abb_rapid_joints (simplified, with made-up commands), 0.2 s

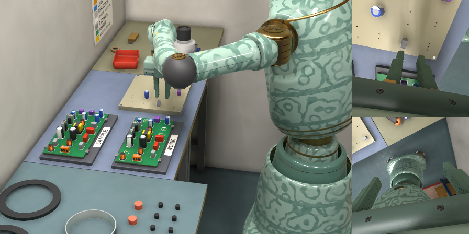R joints 145 36 -89 113 -94 123 -142, 402 -129 301, 0 0 -100, 0 -100 0, 110. L joints 105 59 -91 122 122 -107 18, 465 253 54, 0 0 -100, -98 -20 0, 23. Torso joints 178. Base. Camera -228 1787 953, 33 -80 -51, -92 -39 1
T_ROB_R: MoveAbsJ [144.7,36.3,-88.7,113.2,-94.4,123.0,-142.3], v10, fine, tool0;
T_ROB_R: g_MoveTo 110.0;
T_ROB_L: MoveAbsJ [104.8,59.2,-91.4,121.6,121.7,-106.8,18.0], v10, fine, tool0;
T_ROB_L: g_MoveTo 23.4;
Set_torso [178.1];
Set_base [0.0,0.0,0.0];

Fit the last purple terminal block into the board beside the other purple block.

T_ROB_L: MoveAbsJ [105.4,50.8,-92.5,122.5,121.3,-105.8,26.8], v300, fine, tool0;
Set_base [0.0,-0.1,0.0];
